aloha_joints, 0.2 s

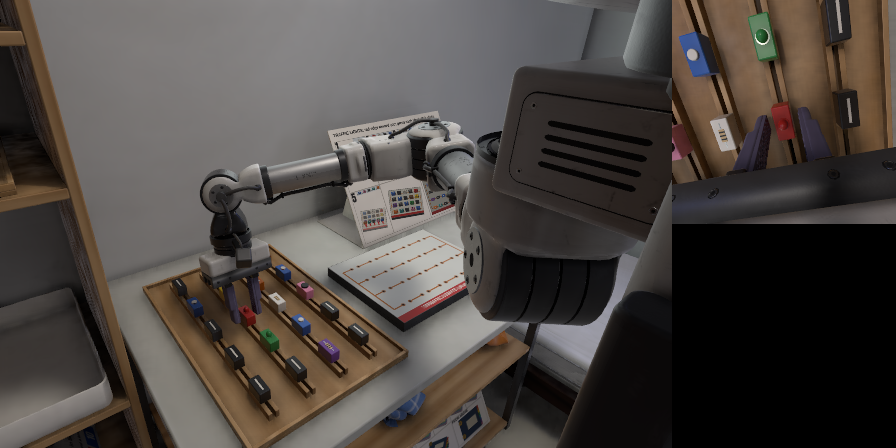R joints 42 90 -99 107 -83 86 -116, 666 95 39, -20 -1 -98, -2 100 0, 32. Torso joints 601. Base. Camera 96 345 522, 70 -56 -45, -61 -79 2
[0.726, 1.573, -1.736, 1.871, -1.441, 1.500, -2.028, 0.29, 0.601, 0.000, 0.000, 0.000]

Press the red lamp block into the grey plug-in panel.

[0.726, 1.571, -1.738, 1.871, -1.443, 1.499, -2.028, 0.29, 0.601, 0.000, 0.000, 0.000]
